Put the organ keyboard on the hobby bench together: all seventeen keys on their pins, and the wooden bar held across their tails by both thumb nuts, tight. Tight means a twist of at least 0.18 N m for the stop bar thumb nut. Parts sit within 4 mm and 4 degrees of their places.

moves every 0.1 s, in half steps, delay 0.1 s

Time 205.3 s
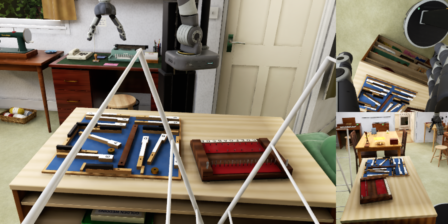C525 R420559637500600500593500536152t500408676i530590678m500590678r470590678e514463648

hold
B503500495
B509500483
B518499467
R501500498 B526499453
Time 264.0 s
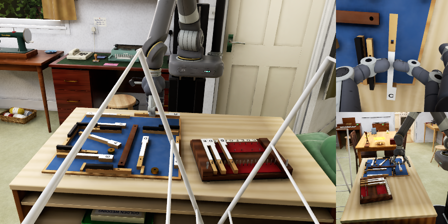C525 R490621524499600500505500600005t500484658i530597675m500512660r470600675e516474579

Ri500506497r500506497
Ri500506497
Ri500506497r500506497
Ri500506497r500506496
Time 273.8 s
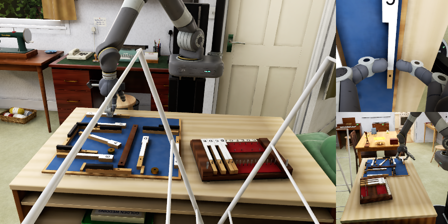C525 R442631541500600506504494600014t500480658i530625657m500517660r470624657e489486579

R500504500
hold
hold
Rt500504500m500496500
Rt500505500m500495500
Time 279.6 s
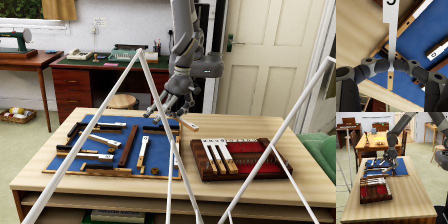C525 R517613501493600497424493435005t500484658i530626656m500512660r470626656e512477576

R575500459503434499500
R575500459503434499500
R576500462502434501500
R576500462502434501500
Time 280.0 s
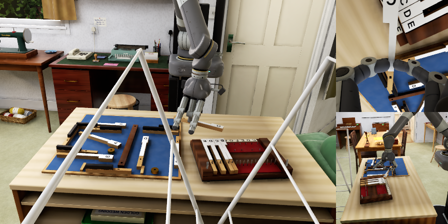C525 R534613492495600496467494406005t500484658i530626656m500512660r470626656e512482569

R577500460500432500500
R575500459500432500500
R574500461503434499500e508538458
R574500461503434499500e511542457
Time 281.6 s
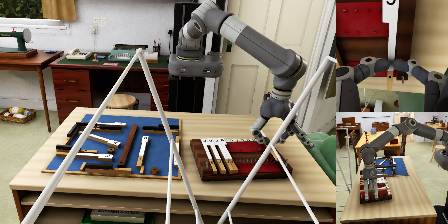C525 R597618458499600501600501506005t500484658i530626656m500512660r470626656e542521536

hold
R500502500498500499500
hold
hold
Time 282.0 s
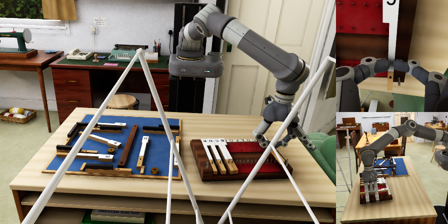C525 R598620458499600501600501509005t500484658i530626656m500512660r470626656e544524535

R498502499
R497504501501498503500
R497510501e501514494
R500514500e498514495
R498516499
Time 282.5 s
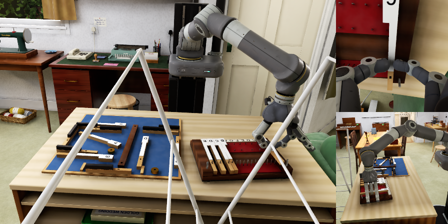C525 R598621458498600501599502510005t500484658i530626656m500512660r470626656e544525535

R500518500
R502518501
R500518500
R500514500
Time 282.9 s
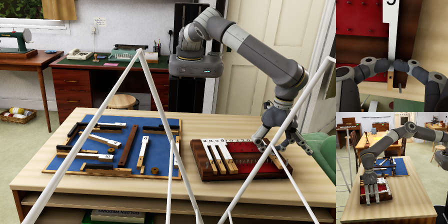C525 R598625458498600501599502510005t500484658i530626656m500512660r470626656e544527534

R500510500
hold
hold
Rt500505498m500493497
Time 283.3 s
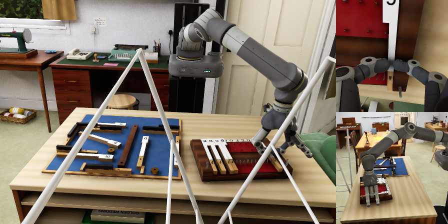C525 R598627458498600501599502510005t500484658i530626656m500512660r470626656e544528534

Rt500502499m500498499
Rt500499500m500501500
Rt500498500m500502500
Rt500496500m500504500
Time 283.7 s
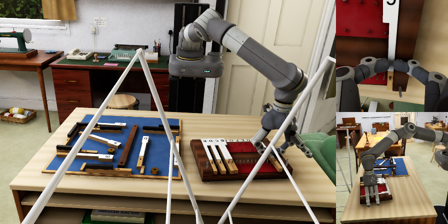C525 R598627458498600501599502510005t500484658i530626656m500512660r470626656e544528534

Rt500495500m500506501
Ri500499500m500507501r500499501
Rt500498500i500499501m500507501
hold
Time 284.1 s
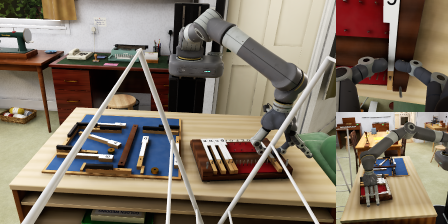C525 R598627458498600501599502510014t500479658i530625656m500516659r470626656e544529534

Rm500504501
Rm500503501
R497494501
R495484502
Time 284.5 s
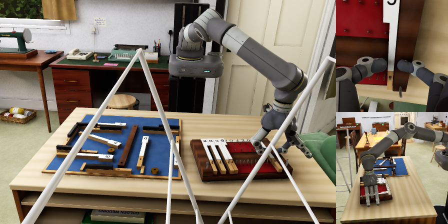C525 R598627458498600501599502510019t500479658i530625657m500520660r470625656e544528534

R480464500500502500500m500499501
R462452503501502498500m500498500
R435458504501502498500m500497500
R412474505501504498500
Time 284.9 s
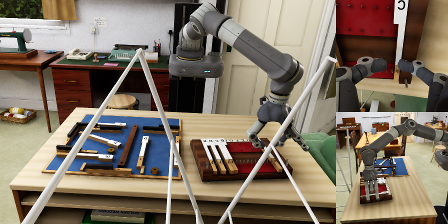C525 R592619458499600501600501509019t500478658i530625657m500520661r470625656e540523535

R399488505500504496500e418468516
R395496506500504496500e414478516
R394500507
R395500506501504498500
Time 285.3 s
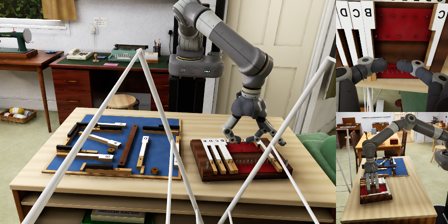C525 R570616459502600500600498506017t500478658i530625657m500519660r470625656e523516539

R396500506502504496500
R394500507502504496500
R392500507499504497500e434494525
R395500506499504497500
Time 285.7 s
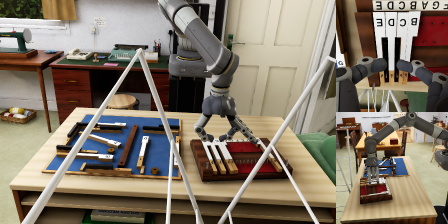C525 R546617461504600500600496503017t500478658i530625657m500519660r470625656e508512544

R395500506502504496500
R395500506501504498500
R395500506501504498500
R394500507499504497500e447506525
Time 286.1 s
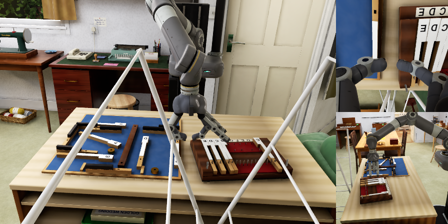C525 R523617462506600500600494501017t500478658i530625657m500519660r470625656e495511550

R394500507499504497500e447510525
R395502506502506496500
R399510505
R406518504499504497500
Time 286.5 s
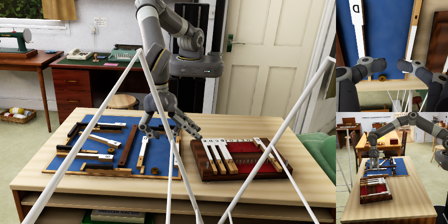C525 R499617464509600500600491497017t500478658i530625657m500519660r470625656e484513556

R426530504
R450538504500502500500
R476530500
R491518500
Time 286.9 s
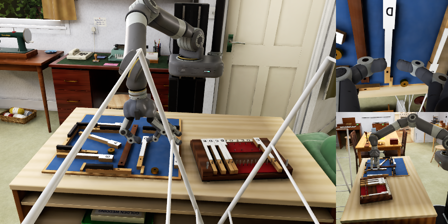C525 R484624465511599500599489495017t500478658i530625657m500519660r470625657e478519557

R497506501
hold
hold
R502508501
R502518501
